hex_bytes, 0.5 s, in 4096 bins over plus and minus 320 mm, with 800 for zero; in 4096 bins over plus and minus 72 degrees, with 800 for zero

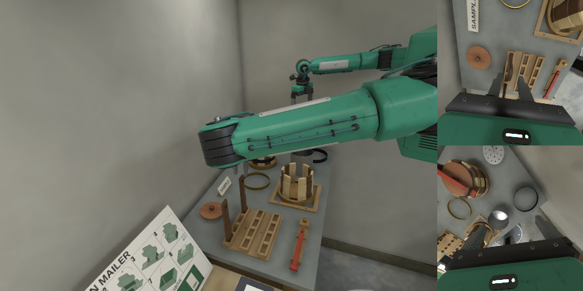R 407 428 1255, 1 100 1, 86 -1 50, 110. L 32 540 833, 0 100 0, 90 0 -44, 34. Base. Camera 770, -5 44 90, 99 11 0

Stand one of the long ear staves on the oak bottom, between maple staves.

8008008008008008000007FE8078BD80580480CFFF800800800
